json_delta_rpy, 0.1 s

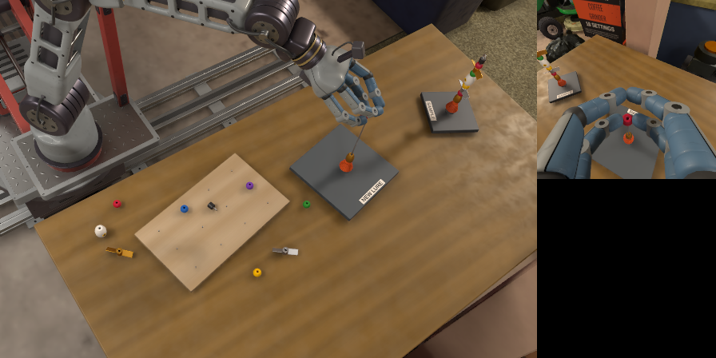R 859 422 223, 65 49 -57, 60 -80 -1, 0, tips 18 -6 146, 18 7 146, -18 14 147, -18 -12 147. Camera 1207 -160 1011, -35 37 -86, 58 81 11

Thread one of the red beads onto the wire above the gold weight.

{"arm": {"position": {"x": 1.1, "y": 0.6, "z": -0.7}}}
